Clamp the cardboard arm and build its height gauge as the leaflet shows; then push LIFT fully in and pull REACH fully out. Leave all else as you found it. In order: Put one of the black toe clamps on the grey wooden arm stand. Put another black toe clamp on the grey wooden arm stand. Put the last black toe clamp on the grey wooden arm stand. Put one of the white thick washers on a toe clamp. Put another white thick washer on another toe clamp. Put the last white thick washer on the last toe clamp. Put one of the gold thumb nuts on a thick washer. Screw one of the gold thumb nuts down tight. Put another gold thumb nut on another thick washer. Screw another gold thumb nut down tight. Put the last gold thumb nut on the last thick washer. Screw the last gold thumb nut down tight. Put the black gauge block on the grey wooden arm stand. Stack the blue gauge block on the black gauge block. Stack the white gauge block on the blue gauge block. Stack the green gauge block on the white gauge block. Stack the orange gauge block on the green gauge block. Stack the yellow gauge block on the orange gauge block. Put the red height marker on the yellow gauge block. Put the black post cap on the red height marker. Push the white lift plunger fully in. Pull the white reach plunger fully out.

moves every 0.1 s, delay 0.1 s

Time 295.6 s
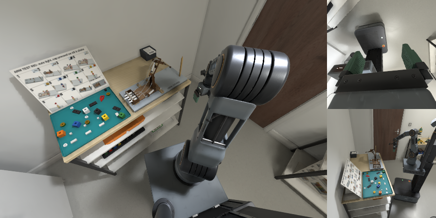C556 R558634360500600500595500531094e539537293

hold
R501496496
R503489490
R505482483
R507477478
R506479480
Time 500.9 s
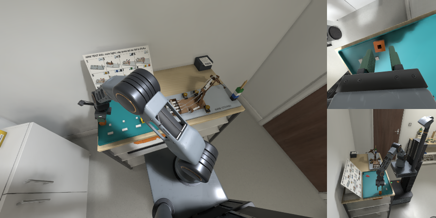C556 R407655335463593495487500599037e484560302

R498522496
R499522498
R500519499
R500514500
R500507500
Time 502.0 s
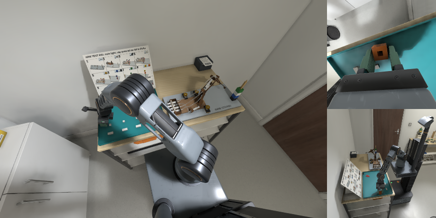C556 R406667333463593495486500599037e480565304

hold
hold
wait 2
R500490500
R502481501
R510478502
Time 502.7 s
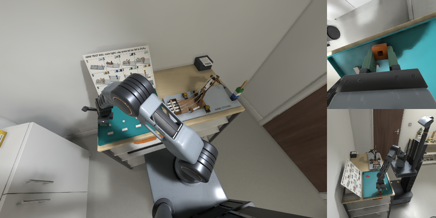C556 R406664333463593495486500599029e481563303

R521481505500501500500
R535480508500504500500
R548477511500508500500
R556476513500511500500
R558477513500513500500
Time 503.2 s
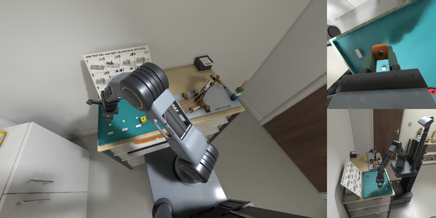C556 R420654337462592497492500600029e492553301

R560477513499515499500
R562477513499517499500
R562479513500517499500
R561480511500516499500
R561480511500515499500
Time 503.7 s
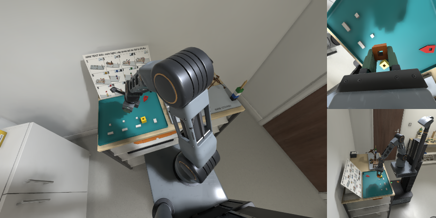C556 R451642345462592507519500598029e513540294

R563481511500515500500
R563482511500516500500
R563483510500516499500
R563484509500516499500
R565485509499516499500
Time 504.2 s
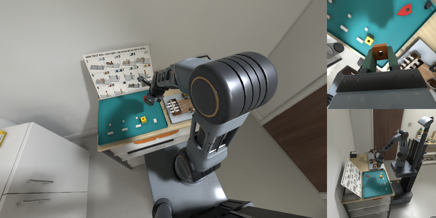C556 R484632351465592517545500589029e528535281

R565486509499516499500
R566488510500516499500
R565489509500516499500
R565490509500517499500
R566491510500517499500
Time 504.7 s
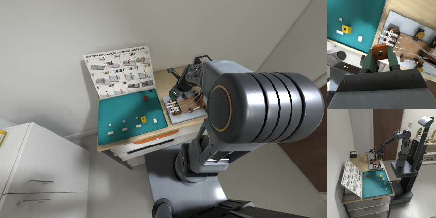C556 R521624357472592526571501571029e533534271

R566492510500516499500
R567494510499516499500
R567495511499517499500
R567496512500516499500
R567496514500514499500
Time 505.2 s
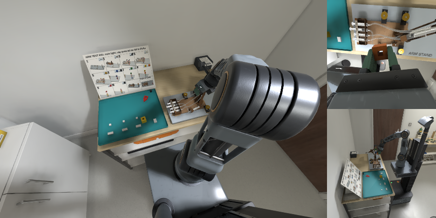C556 R555621363481593533588501547029e536535279

R567497515500511499500
R565498516500509499500
R566498517500507499500
R565497518500504499500
R565497519500502500500
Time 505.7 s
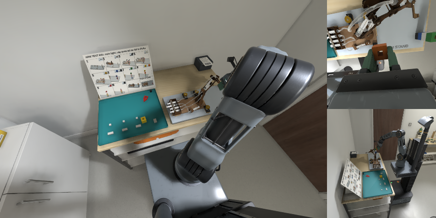C556 R589619371487593535595501532029e551540293

R564497520
R560498520
R553498519501501499500
R541498515
R528499510
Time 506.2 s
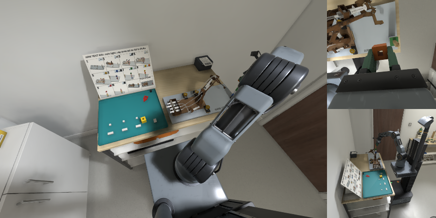C556 R619617382488593535595501530029e569552306

R514499506
hold
hold
hold
R500500500
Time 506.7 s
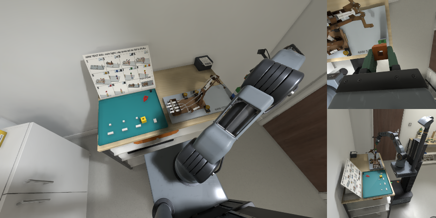C556 R624617384488593536595501530029e571555308

hold
R500501500499500500500
R500503500
R500504500
R500505500
R500506500
R500506500
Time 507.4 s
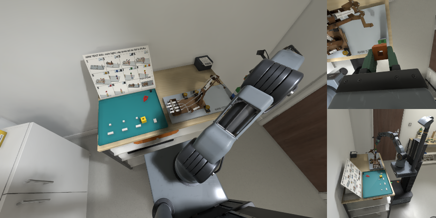C556 R624618384488593535595501530029e571555308

R500506500
R500506500
R499506500
R499506500
R500506500
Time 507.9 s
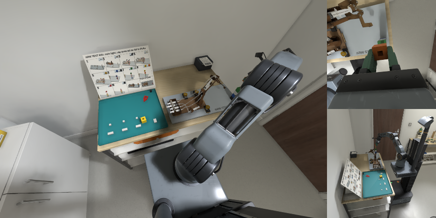C556 R624622384488593535595501530029e572556308

R500506500
R500505500
hold
hold
hold
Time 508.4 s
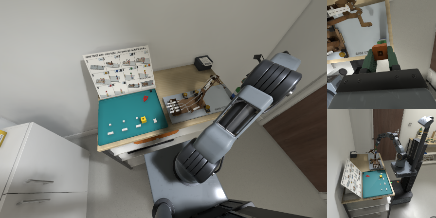C556 R624624384488593535595501530029e572556309

R500508500
R500516500
R500522500
R500522500
R500519500
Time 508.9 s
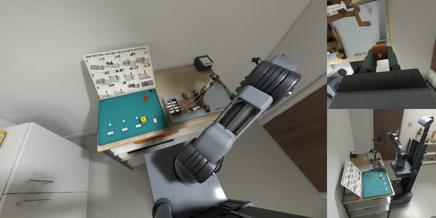C556 R624630384488593535595501530029e573558310

R500513500
R500506500
hold
hold
R500501500500500500515
R500500500500500500511
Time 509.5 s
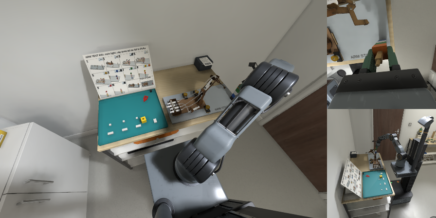C556 R624636384488593535595501530029e574559311

hold
hold
hold
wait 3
R503497489
R505494478
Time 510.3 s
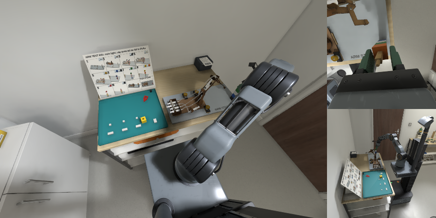C556 R624636384488593535595501530040e574558310

R504492472500499500500
R498493473500498500497
R481496474500494500500
R463499474500490500500
R449502476501486501500
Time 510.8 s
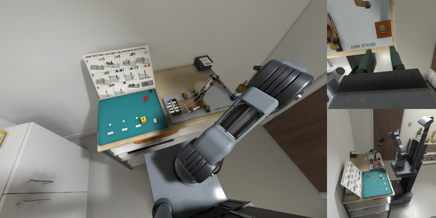C556 R623633371487593535594500534040e571552303

R443505479501483501500
R439506481501481502500
R437506483501481502500
R437507485502482502500
R438507487502482502500
